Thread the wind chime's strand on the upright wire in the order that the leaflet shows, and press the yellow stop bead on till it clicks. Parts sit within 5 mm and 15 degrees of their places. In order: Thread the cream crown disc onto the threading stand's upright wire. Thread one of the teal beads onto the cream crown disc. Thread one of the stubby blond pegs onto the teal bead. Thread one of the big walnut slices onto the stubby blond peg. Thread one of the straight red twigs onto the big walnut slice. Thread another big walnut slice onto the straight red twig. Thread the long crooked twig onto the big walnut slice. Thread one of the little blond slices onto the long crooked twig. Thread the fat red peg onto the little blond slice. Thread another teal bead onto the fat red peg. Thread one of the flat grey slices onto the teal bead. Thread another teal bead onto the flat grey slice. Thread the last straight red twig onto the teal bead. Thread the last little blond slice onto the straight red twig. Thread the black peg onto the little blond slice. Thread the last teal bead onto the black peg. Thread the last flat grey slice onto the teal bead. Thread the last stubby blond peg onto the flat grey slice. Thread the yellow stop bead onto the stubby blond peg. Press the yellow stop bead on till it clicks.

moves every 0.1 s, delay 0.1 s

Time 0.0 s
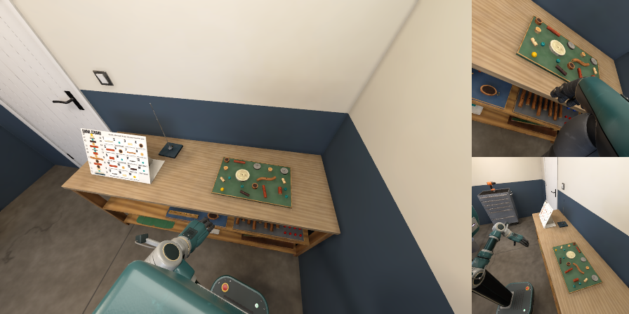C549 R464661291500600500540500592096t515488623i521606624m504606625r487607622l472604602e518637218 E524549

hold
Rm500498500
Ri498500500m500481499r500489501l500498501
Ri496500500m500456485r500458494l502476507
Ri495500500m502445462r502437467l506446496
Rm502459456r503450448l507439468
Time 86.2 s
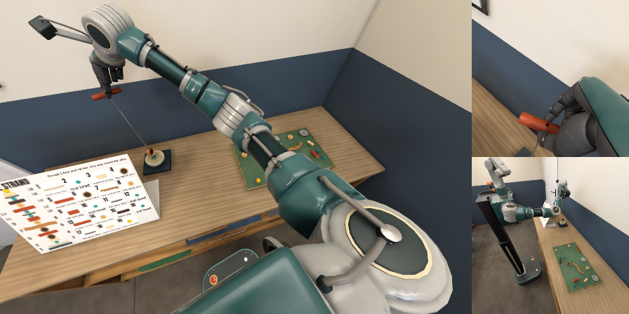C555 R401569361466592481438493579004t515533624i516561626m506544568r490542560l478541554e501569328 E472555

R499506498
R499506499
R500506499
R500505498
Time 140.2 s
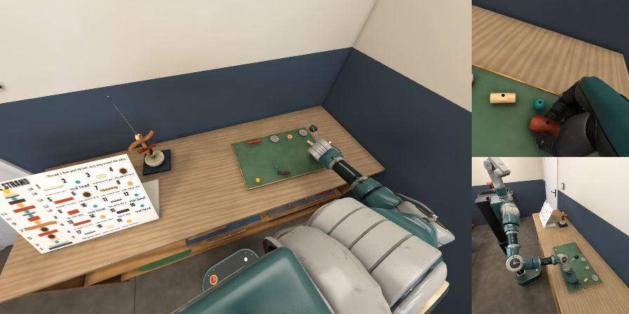C555 R603665372491592538597501523008t515531624i515563625m506544573r490540564l479539557e603601268 E472555

Rm500500497r500500497
Rt501508498m500500497l500501498
R499496499
R498481499m500500497r500501498l500501498
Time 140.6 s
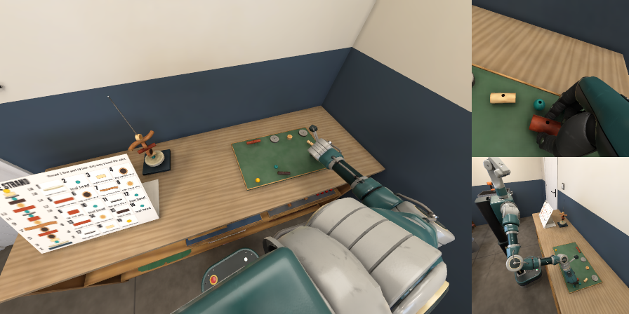C555 R603665372491592538597501523007t515531625i515563626m507544569r490540561l479540555e603601268 E472555

R494466499
R482461498500496499500e509486500
R469465498500492499500m500500498r500501499e508487502
R457470498500489500500e506489504
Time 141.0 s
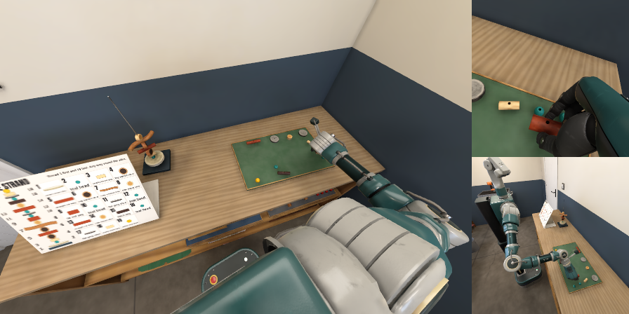C555 R598652371490592537597500526007t515531625i515563626m507544567r490540559l479541553e606598268 E472555

R451473498501487500500e503492506
R448475497501486500500e502493508
R448474497501487500500e501494512
R448474497501487500500e500493516
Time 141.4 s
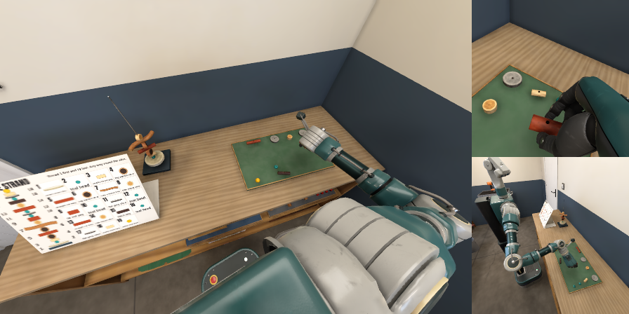C555 R579641370484592536590499543007t515531625i515563626m507544565r490541559l479540553e607594270 E472555

R448474497501487500500e498492519
R448474497500486500500
R448473498500486500500
R448474497501487500500
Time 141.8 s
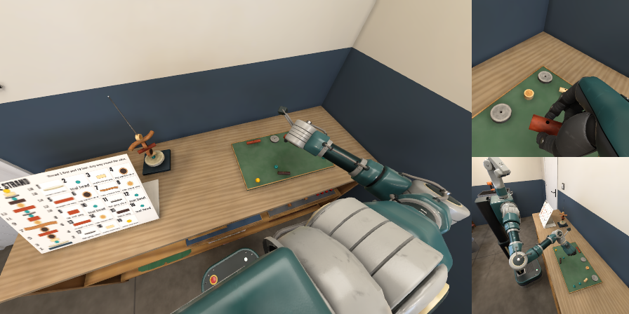C555 R558631369478592533581498559007t515531625i515563626m507544565r490541559l479540553e607591278 E472555

R448474497501487500500e490496527
R448474497501487500500e487499527
R448473498501486500500e482505527
R448474497501486500500e476512526
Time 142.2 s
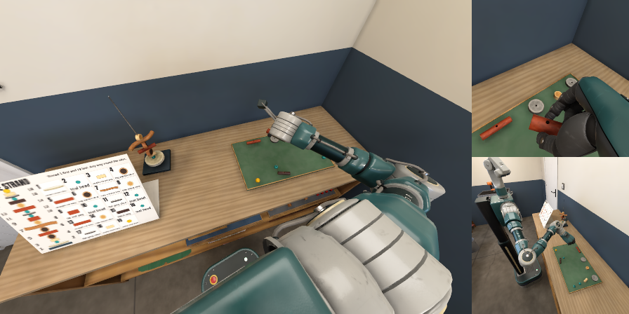C555 R537620368473591531569496572007t515531625i515563626m507544565r490541559l479540553e602590289 E472555

R448474497501487500500e472514527
R448474497501487500500e468514528
R447474497501486501500e465512528
R448474497500486501500e463510528
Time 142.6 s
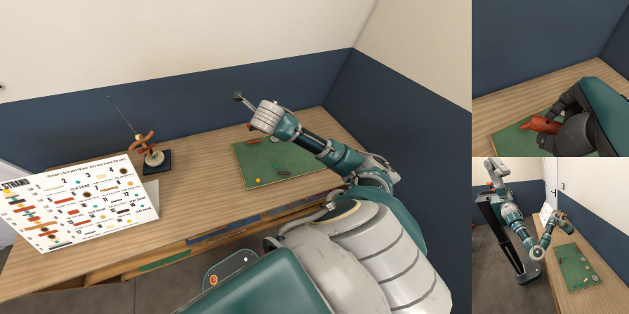C555 R516610367469591526554495584007t515531625i515563626m507544565r490541559l479540553e591596301 E472555

R448473497501487500500e461507528
R448473497501487500500e459503527
R448474497501487500500
R448474496501487500500
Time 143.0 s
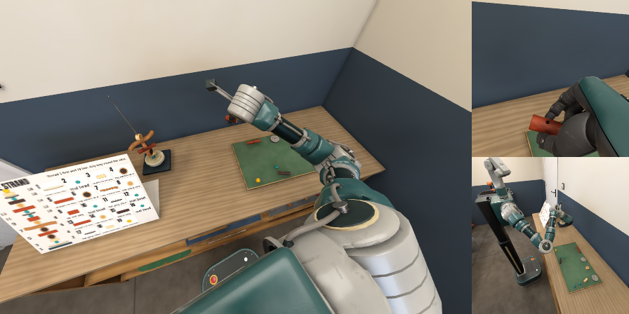C555 R495599366464591520538494592007t515531625i515563626m507544565r490541559l479540553e574599312 E472555

R448474496501487500500
R448473497501486500500
R448474497501486500500
R448473497501487500500e459484518
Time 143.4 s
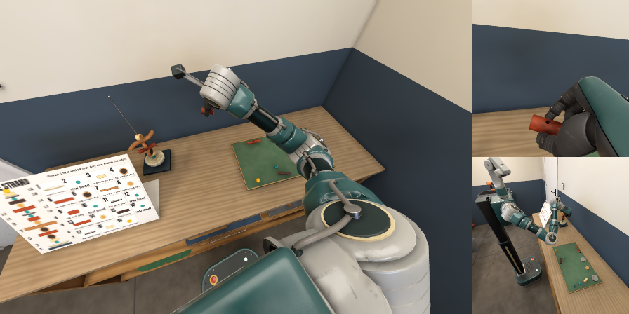C555 R473589365462591514519493598007t515531625i515563626m507544565r490541559l479540553e555597322 E472555

R448474496501487500500
R449473497501487500500
R449474496501487500500
R448473496501487501500
